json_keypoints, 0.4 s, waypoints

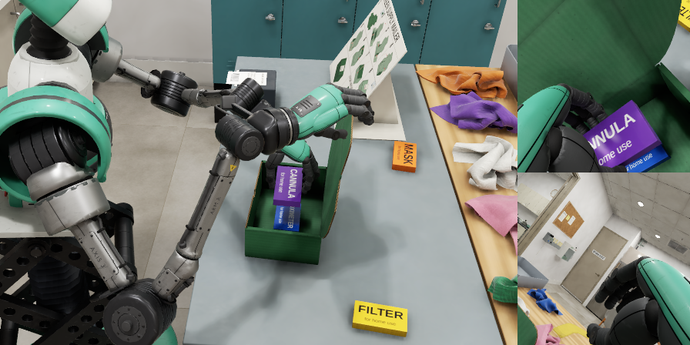R 539 -246 1175, 73 23 -65, 61 20 76, 26, tips 15 27 124, 21 67 125, 5 68 125, -12 68 122, -27 70 109. L 494 -73 914, -1 0 -100, -94 34 1, 52, tips 16 -10 124, 20 -78 125, 4 -78 125, -13 -77 122, -27 -75 109. Base. Camera 204 -1070 1719, 17 78 -60, 98 -20 2
{"right": {"points": [451.8, -274.4, 1252.0, 525.0, -250.9, 1157.1, 553.0, -241.7, 1192.0], "thumb": [15.0, 26.7, 124.2], "index": [21.2, 67.3, 125.1], "middle": [4.5, 67.5, 125.4], "ring": [-12.5, 68.1, 121.5], "little": [-27.3, 69.6, 109.2]}, "left": {"points": [495.5, -72.2, 1034.2, 460.4, -60.5, 914.5, 528.4, -84.9, 914.0], "thumb": [16.1, -10.5, 124.3], "index": [20.4, -77.8, 125.3], "middle": [3.7, -77.8, 125.1], "ring": [-12.5, -77.1, 121.7], "little": [-27.1, -74.5, 109.3]}, "base": [0.0, 0.0, 0.000]}

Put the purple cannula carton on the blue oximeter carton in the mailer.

{"right": {"points": [452.0, -274.0, 1252.0, 525.3, -250.5, 1157.1, 553.1, -241.4, 1191.8], "thumb": [14.5, 26.6, 123.8], "index": [21.4, 66.6, 125.8], "middle": [4.5, 68.2, 125.4], "ring": [-12.5, 68.0, 121.5], "little": [-27.3, 70.1, 109.1]}, "left": {"points": [497.4, -74.9, 976.0, 469.3, -65.8, 856.2, 523.5, -85.2, 855.9], "thumb": [15.7, -26.3, 122.9], "index": [20.9, -69.7, 124.4], "middle": [3.9, -73.5, 124.3], "ring": [-11.9, -74.4, 120.9], "little": [-27.2, -74.3, 109.3]}}
